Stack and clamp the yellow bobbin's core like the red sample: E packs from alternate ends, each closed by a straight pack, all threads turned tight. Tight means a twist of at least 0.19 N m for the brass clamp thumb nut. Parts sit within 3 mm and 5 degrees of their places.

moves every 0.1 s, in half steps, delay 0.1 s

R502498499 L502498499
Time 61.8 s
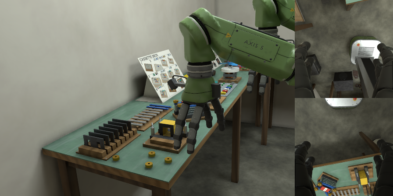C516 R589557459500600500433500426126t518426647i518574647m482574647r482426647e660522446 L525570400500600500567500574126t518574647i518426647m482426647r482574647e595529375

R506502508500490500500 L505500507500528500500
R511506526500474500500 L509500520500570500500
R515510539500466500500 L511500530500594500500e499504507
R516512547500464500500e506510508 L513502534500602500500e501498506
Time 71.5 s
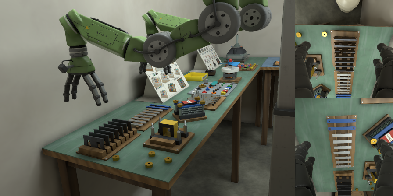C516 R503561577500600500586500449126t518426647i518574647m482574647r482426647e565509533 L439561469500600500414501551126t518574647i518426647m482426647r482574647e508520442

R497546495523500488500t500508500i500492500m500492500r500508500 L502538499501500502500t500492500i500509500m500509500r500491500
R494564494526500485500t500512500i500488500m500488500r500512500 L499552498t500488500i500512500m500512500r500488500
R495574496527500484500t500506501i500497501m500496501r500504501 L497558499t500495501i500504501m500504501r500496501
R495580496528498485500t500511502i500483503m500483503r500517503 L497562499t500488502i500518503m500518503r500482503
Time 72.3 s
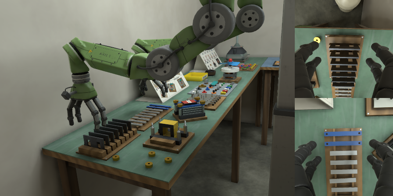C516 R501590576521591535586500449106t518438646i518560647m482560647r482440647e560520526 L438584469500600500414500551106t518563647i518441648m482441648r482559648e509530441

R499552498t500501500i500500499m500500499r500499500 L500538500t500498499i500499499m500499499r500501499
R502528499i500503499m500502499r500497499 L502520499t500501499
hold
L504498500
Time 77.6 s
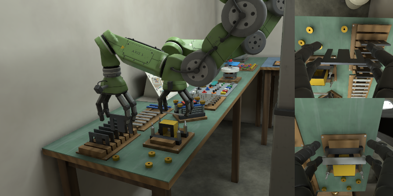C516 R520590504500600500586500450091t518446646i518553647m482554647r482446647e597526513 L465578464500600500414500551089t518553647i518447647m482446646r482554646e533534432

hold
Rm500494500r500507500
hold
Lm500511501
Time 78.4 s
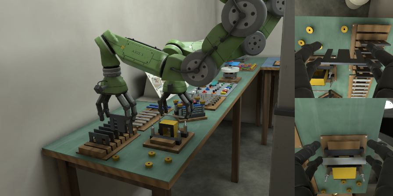C516 R520595504500600500586500450091t518446646i518553647m482555646r482446646e597528513 L465578464500600500414500551089t518553647i518447647m482446647r482554646e533534432

R503548501t500496500i500505500m500497501r500502501
R502530499t500493500i500508500m500501501r500498501
R503514498m500503501r500497501
R502502499m500503501r500496501 Lr500489501
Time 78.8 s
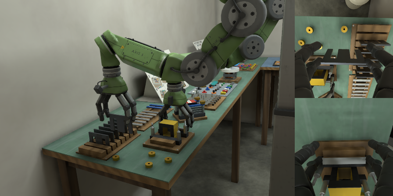C516 R520606504500600500586500450099t518443646i518557647m482555647r482445647e596531513 L465579464500600500414500551089t518553647i518447647m482446646r482554646e533534432

Ri500501500m500504500r500496500
Rm500504500r500496500
Lm500511501
Rm500503499r500497499
Rr500497499 Lr500488501
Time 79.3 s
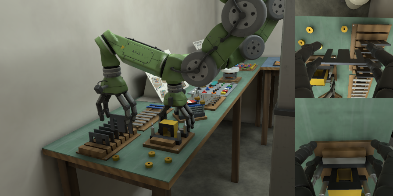C516 R520606504500600500586500450106t518439646i518561647m482560648r482440648e596531513 L465579464500600500414500551089t518553647i518447647m482446646r482554647e533534432

R507498503m500502499
R513494513m500502499 Lm500512500
R528492516m500500499 Lr500488500
R548492502m500499500r500501500e543486505
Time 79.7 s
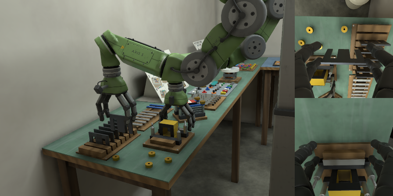C516 R522606506500600500586500450106t518439646i518561647m482562647r482438647e597531513 L465579464500600500414500551089t518553647i518447647m482446647r482554647e533534432

R560492483e550482510 Le500498500
R560496468
R547500462
R520500467
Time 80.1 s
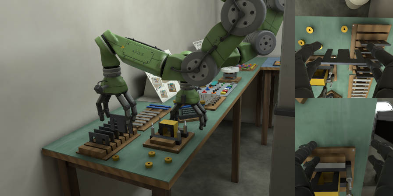C516 R534604502500600500587500450106t518439646i518561647m482561647r482439647e608528515 L465578464500600500414500551089t518553647i518447647m482446647r482554647e533533432

R496500474
R487500478 Lm500513500
R488500479
R491498485
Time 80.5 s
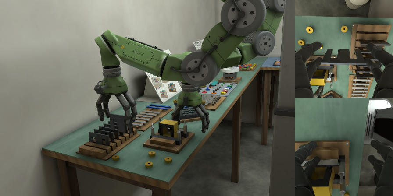C516 R533605496500600500586500450106t518439646i518561647m482561647r482439647e607529517 L465578464500600500414500551089t518553647i518447647m482446647r482554647e533533432

R497498490 Lr500487500
hold
R505498504
R512496516
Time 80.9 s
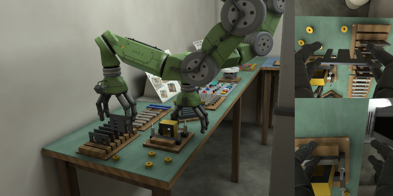C516 R532604495500600500586500450106t518439646i518561647m482561647r482439647e605529517 L465578464500600500414500551089t518553647i518447647m482447646r482554647e533533432

R519482531 L510498501
R520452544e533490497 L533498508
R518432557e532496490 L556496515
R509426562e517502483 L571496518
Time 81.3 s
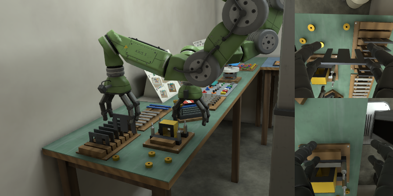C516 R535597503500600500586500450106t518439646i518561647m482561647r482439647e610527516 L469579466500600500414500551089t518553647i518447647m482447646r482554647e535533431

R496434570e496508477 L580498520
R480460584e473510474 L582500521r500486500e546488468
R471484595e454504478 L580498520e525490480
R468494598 L578500521
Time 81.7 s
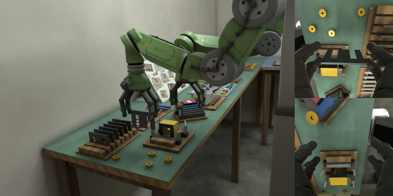C516 R533586519499600499586500450106t518439646i518561647m482561647r482439647e611529511 L487578470499600499414500551089t518553647i518447647m482446646r482554647e546533426

R466494599 L574502518
R467494601 L563500516
R469494600 L545498513
R469494600 L522498505
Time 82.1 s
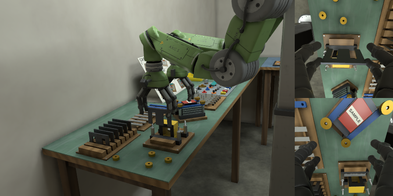C516 R526585541500600499586499450106t518439646i518561647m482561647r482439647e598529511 L501578474499600500414500551089t518553647i518447647m482446646r482553646e551532418

R471494595 Lm500514501
R475496578
R482498555
R492498526e486502511 Le502490499
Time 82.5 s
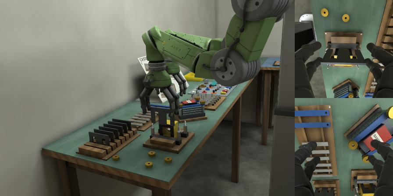C516 R520584560500600499586499450106t518439646i518561647m482561647r482439647e585528518 L503578475500600500414500551089t518553647i518447647m482446647r482553646e552531417

L503498498
R502496499
hold
hold
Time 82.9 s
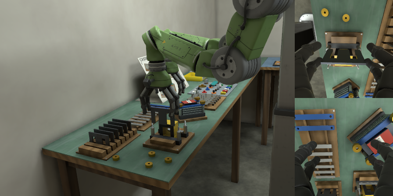C516 R519584562500600500587500450106t518439646i518561647m482561647r482439647e583528519 L503578475500600500414500551089t518553647i518447647m482446647r482553646e552530417

hold
R502500499 Lm500515500
hold
hold
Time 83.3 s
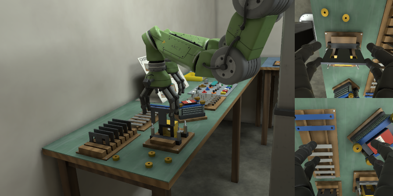C516 R519584562500600500587500450106t518439646i518561647m482561647r482439647e583528519 L503578475500600500414500551089t518553647i518447647m482446647r482553646e552530417

L501524497
L501550497
L501560497
L502556499
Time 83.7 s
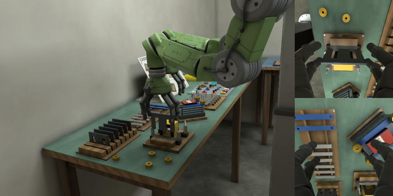C516 R519584562500600500587500450106t518439646i518561647m482561647r482439647e583528519 L503586474500600500414500551089t518553647i518447647m482446647r482554646e552532417

L503540501
L503520501
L502506499
hold
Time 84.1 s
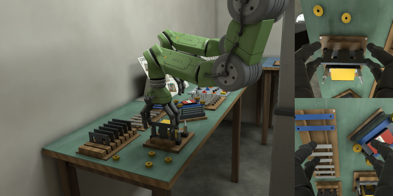C516 R519584562500600500587500450106t518439646i518561647m482561647r482439647e583528519 L503593475500600500414500551089t518553647i518447647m482447647r482554646e552534416

L499502491500498500500r500485501
L494502483
L488504477
L486508473
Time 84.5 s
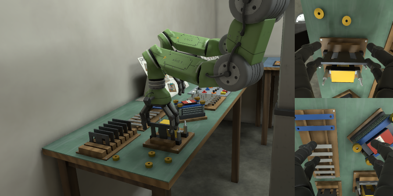C516 R519584562500600500587500450106t518439646i518561647m482561647r482439647e583528519 L502594473500600500413500550089t518553647i518447647m482447647r482554646e553534416

L485512472
L485518472
L485522472
L487526475r500484500
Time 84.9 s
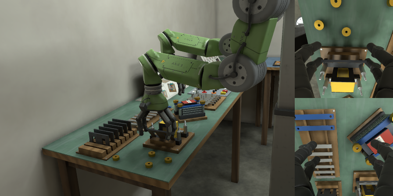C516 R519584562500600500587500450106t518439646i518561647m482561647r482439647e583528519 L498597466500600500413500550089t518553647i518447647m482447647r482554647e556535416

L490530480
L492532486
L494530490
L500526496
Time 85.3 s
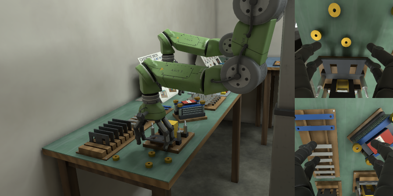C516 R519584562500600500587500450106t518439646i518561647m482561647r482439647e583528519 L496604463500600500413500550089t518553647i518447647m482447646r482554647e557536417

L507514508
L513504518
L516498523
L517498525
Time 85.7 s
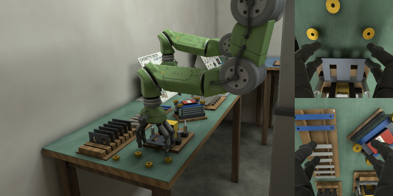C516 R519584562500600500587500450106t518439646i518561647m482561647r482439647e583528519 L497607465500600500413500550089t518553647i518447647m482447646r482554647e557537417

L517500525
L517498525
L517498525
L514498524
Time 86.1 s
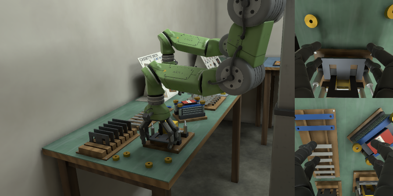C516 R519584562500600500587500450106t518439646i518561647m482561647r482439647e583528519 L500606470500600500413500550089t518553647i518447647m482446646r482553646e555537416

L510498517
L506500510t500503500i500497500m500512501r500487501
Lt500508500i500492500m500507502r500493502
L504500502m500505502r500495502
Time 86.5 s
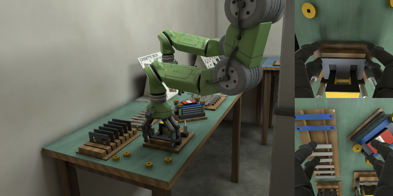C516 R519584562500600500587500450106t518439646i518561647m482561647r482439647e583528519 L502606474500600500414500550092t518554647i518446647m482446646r482553647e553537416

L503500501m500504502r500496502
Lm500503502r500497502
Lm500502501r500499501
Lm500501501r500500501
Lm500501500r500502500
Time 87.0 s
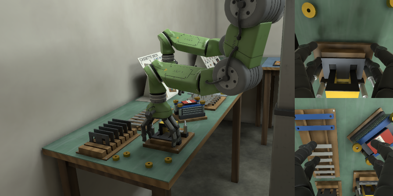C516 R519584562500600500587500450106t518439646i518561647m482561647r482439647e583528519 L502606474500600500413500550105t518560647i518440647m482445648r482554648e553537416

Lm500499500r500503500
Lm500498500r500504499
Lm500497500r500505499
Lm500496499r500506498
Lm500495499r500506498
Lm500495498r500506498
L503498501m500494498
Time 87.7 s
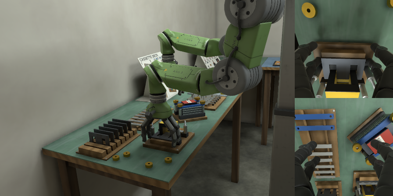C516 R519584562500600500587500450106t518439646i518561647m482561647r482439647e583528519 L502606474500600500413500550105t518561647i518440647m482443648r482558647e553537416

L501484497r500504499
L500464496m500495499
L493436497m500498500r500501500
L485414507m500501501r500498501
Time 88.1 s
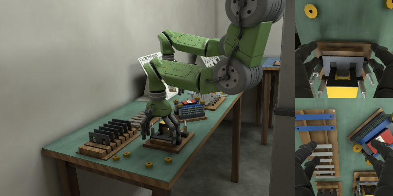C516 R519584562500600500586500450106t518439646i518561647m482561647r482439647e583528519 L502603473500600500413500550105t518561647i518440647m482438646r482563646e553536416

L472430535
L459462567m500502500
L450484588m500501500r500499500
L449494594
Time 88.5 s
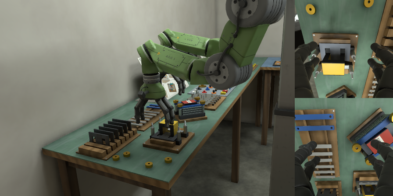C516 R519584562500600500586500450106t518439646i518561647m482561647r482439647e583528519 L496589481500600500413500550105t518561647i518440647m482439647r482561647e546534424

L453500596
L456502594
L461506594
L463512594
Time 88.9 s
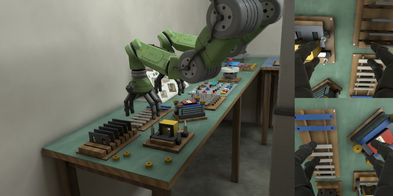C516 R519584562500600500587500450106t518439646i518561647m482561647r482439647e583528519 L485589502501600499413501550105t518561647i518440647m482439647r482561647e532533442

L462524588
L457538577
L459546555
L465544531e469496535
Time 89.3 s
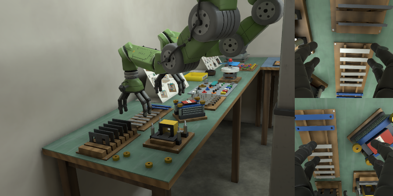C516 R519584562500600500587500450106t518439646i518561647m482561647r482439647e583528519 L476594522501600499413501550105t518561647i518440647m482439647r482561647e520529459

Re497496502 L478528511e483504515
L493510500
hold
hold
